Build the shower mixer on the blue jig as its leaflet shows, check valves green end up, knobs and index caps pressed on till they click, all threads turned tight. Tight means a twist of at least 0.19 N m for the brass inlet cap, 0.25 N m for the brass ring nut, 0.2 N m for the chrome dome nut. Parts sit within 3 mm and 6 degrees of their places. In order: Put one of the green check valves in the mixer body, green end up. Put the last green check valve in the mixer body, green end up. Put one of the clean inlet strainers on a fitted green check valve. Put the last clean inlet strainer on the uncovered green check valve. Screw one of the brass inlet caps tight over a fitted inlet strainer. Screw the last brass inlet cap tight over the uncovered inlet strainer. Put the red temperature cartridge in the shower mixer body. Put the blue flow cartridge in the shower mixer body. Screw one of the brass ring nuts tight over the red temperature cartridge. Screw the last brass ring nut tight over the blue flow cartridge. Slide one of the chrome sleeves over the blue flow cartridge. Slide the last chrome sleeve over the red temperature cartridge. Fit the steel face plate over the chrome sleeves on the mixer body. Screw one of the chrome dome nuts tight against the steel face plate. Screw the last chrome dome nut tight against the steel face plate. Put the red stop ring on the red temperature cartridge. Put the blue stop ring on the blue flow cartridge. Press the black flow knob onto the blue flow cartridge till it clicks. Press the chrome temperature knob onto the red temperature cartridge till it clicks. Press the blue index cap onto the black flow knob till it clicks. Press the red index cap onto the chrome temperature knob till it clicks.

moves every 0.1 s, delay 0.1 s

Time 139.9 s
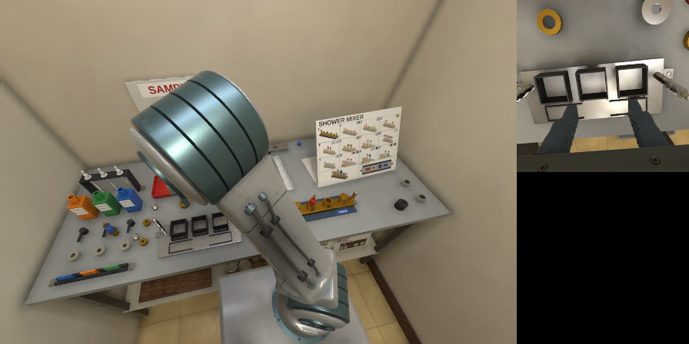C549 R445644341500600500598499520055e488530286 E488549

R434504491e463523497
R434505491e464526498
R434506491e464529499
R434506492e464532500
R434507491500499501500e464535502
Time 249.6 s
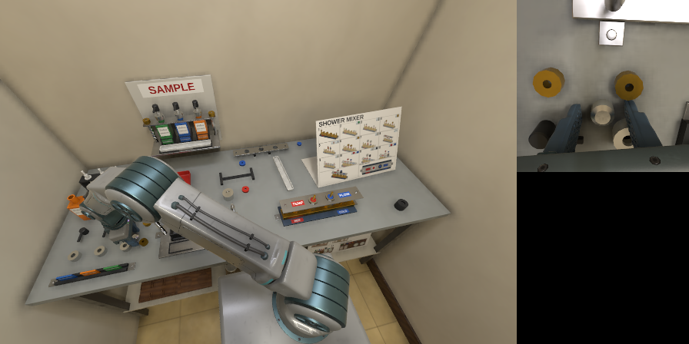C549 R385682327500600500533500406047e451572302 E488549

R501500500500500500460
R500500500500500500460
R500499500500500500460
R500499500500500500490
R500499500500500500490
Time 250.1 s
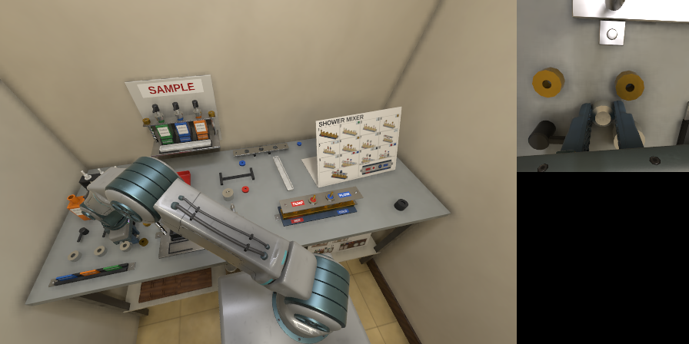C549 R384683327500600500533500406024e451572302 E488549

R500500500500500500490
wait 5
R501492500
R501484500
R503471501501498500500
R506461501500494500500
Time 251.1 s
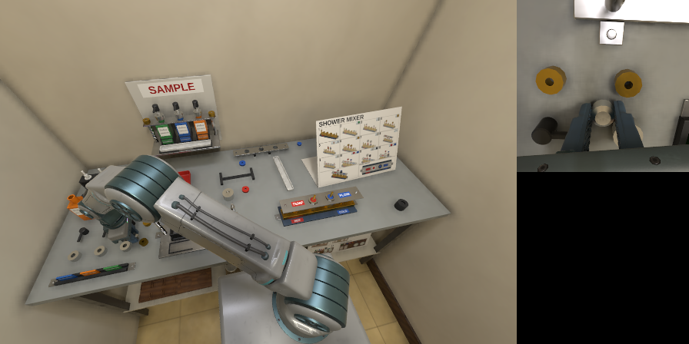C549 R384680327499600500533500406024e452570301 E488549

R513452502500487500500
R520450503500479500500
R527454505500472500500
R532461505500467499500
R535470506500464499500
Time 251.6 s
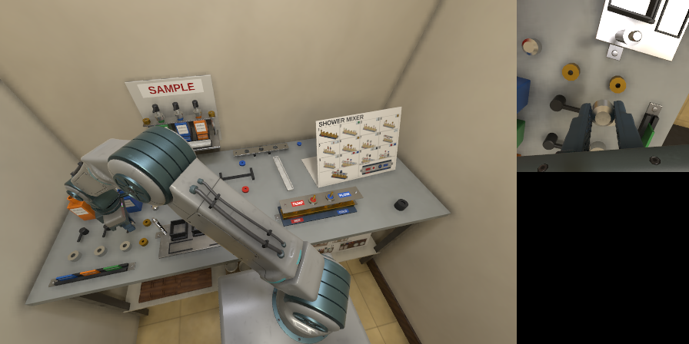C549 R392657328499600501559501419024e464554301 E488549

R536475506500462499500e535475511
R537481506499460499500
R539484507499459500500
R539487506500459500500
R539489506500459500500
